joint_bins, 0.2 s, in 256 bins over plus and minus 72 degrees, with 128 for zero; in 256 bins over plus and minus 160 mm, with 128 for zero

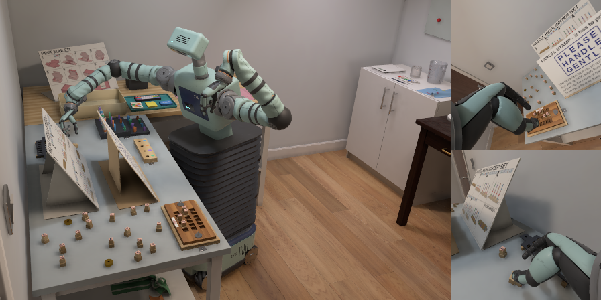R joints 66 86 -62 90 142 -37 12, 601 -311 69, -6 64 -77, 100 8 0, 15, tips 12 20 105, 12 58 105, 6 36 62. L joints 29 98 43 110 -132 134 162, 400 400 362, 1 0 -100, -100 0 -1, 10, tips 13 -23 105, 13 -56 106, 6 -36 62. Torso joints 139. Base. Camera 1427 1553 970, -63 -64 -44, -73 68 5

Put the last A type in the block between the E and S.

123 124 129 126 128 131 123 48 128 128 128 128 128 128 128 128 128 128 128 128 128 128 128 128 33 128 128 128 128 128 128 128 128 128 128 128 128 128
